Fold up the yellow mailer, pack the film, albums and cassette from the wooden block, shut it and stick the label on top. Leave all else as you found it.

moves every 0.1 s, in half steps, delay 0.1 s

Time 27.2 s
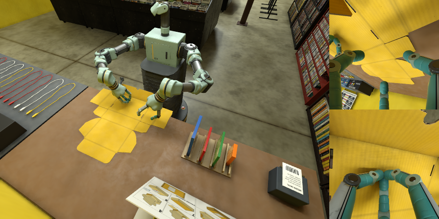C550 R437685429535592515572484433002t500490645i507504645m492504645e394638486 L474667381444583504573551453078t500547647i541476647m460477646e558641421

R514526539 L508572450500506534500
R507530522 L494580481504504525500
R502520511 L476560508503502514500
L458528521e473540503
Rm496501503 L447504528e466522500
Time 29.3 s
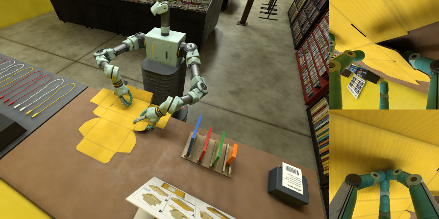C550 R437688422521596484576473440002t500494644i508506646m492506646e389642491 L465681377428569506559565452078t500547646i541476647m460477646e554658422

Rt500488507i503499502 L495492502498500493500t500497500i497502500m503502500
Rt500487507 L485484507499496480500t500494500i492505499m508504499
Rt500486507m495498502 L469466516496494471500t500489499i486508498m514508498
Rt500485507i503498502 L454450526492492469500t500484497i480511495m520511495
Rt500484507 L440446536489492472500t500489498i488507497m512507497
Rt500483507i504499501 L428456540490492475500t500503501i507496502m492496502
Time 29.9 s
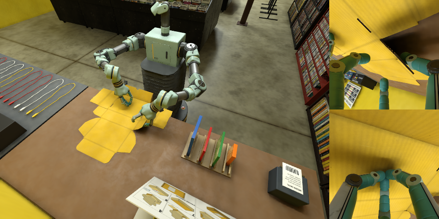C550 R437688421521596484576473440002t500494644i508506646m492506646e389642490 L461676379438579503568555452054t500538645i529483645m472484645e549650421

Rt500482508i504499502m495499502 L419480541492494480500t500505503i510494504m489494504
Rt500481508 L414504539493496485500t500505502i509495503
L417530536495496490500t500501501
Rt500480508i505500501 L425552530496496492500
Rt500479508 L442554524498498495500
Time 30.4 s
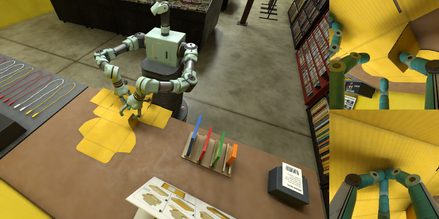C550 R437688421521596484576473441002t500493644i508505647m491505646e389642490 L445673388450587495577541452062t500540647i533481647m467481647e533642422

Rt500478508m495500502 L467538514t500499500
Rt500477509 L499504502496498492500t500498500
L532468493493494483500t500498500
Rt500477509i503500502 L557448483489490472500t500498500
Rm495501503 L573450473484490467500
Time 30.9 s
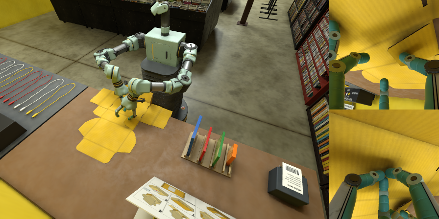C550 R437688421521596484576473441004t500493644i511505647m491505646e389642490 L439678390456589491581535453061t500539647i533481647m467481647e527643423

R488508493t500466507i511505501m487506502 L570448483491490471500t500494500i496503500m505502500
R468464482t500456505i519511500m479511501 L550426508503490480500t500494499
R436428472497498497500t500464506i511507500m486508501 L529428538524482487500t500487499i490506500m511506500
R406410477488492493500t500466502i507506500m492506499 L515460565544474490500t500487500i489506500m511506500
R380418486474484490500t500493498i508506500m493506499 L510504584560468488500t500488500i489506500m511507500
